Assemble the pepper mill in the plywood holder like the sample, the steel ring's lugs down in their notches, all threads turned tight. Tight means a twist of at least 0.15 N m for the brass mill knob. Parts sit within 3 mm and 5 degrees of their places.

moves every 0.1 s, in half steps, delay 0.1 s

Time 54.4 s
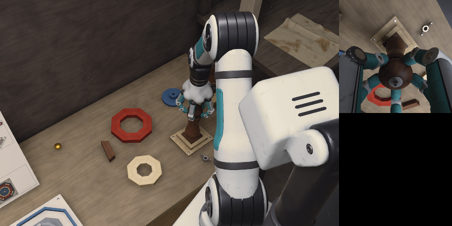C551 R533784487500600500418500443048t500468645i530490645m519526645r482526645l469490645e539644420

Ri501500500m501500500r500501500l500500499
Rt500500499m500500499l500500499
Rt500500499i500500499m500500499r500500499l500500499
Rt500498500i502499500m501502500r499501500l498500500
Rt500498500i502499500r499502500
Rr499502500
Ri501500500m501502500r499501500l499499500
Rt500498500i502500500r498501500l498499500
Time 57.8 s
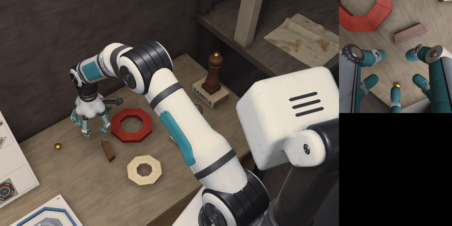C551 R444795478500600500422500438062t500461646i537488646m523531647r477532646l463488647e494666419

R402532490
R404534490502498502500
R404532490502496502500
R408534490
R436540493
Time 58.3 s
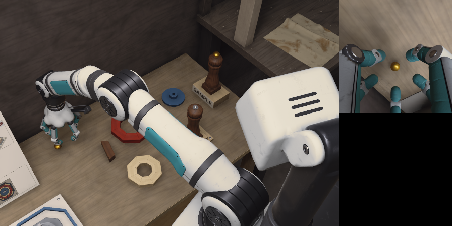C551 R414805475501600500423501436062t500461646i537488646m523531647r477532646l463488647e481687417

R466542497
R488524500
hold
hold
R504498500500500502500
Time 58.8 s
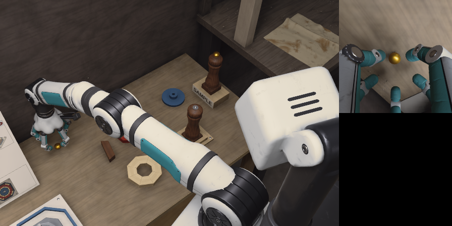C551 R407812474501600500423501436062t500461646i537488646m523531647r477532646l463488647e477703416

hold
hold
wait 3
R504498502
hold
hold
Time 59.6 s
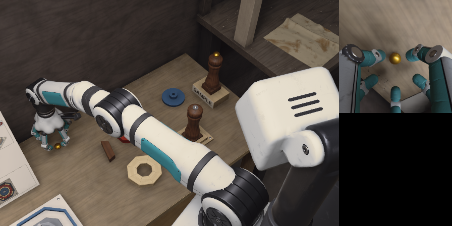C551 R407812475500600500423500436062t500461646i537488646m523531647r477532646l463488647e477703416

hold
R504514498t500503500i497501500m498497500r502497500l503501500
R506530500t500507500i494502500m496494500r504495500l507502500
R506536500t500510500i491503500m494492500r506492500l509503500
R504532500t500511500i489503500m493491500r506491500l511503500
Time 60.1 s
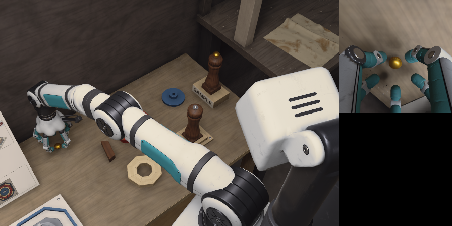C551 R408817475500600500423500436053t500466647i534489647m520528647r479529647l467489647e477706416

R504530500t500511500i489503500m493490500r507490500l511503500
R504526500t500511500i488504500m493490500r507490500l512504500
R504514500t500511500i488504500m493490500r507490500l512504500
Rt500508500i489504500m496495500r507491500l511504500
R502498498t500501500i494502500m499498499r502497500l503501500
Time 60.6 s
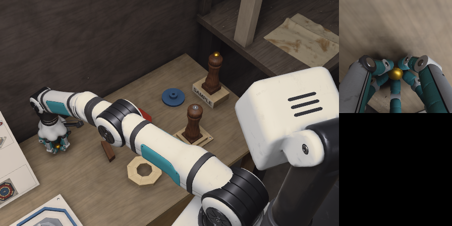C551 R408823475500600500423500436022t500482647i518494647m512515648r489516648l482494648e477714416

Rt500504498i496501497m495494496r503496497l505502497
Rt500508495i490503493m492489493r507491493l511503493
Rt500512493i485505490m489486491r510486490l517505490
Rt500513493i484505491m489485490r510486490l517505490
Rt500512494i485505491
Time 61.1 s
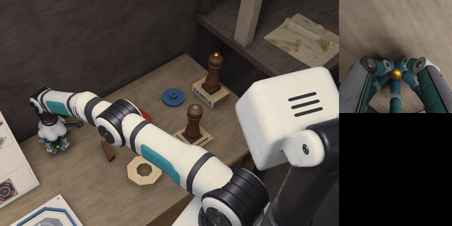C551 R408823475500600500423500436019t500483647i516495647m511514647r489514647l483495647e477714416

R504492500
R508468500500498500500m488487490
R516442502
R542432503500494500500
R568434505500490500500
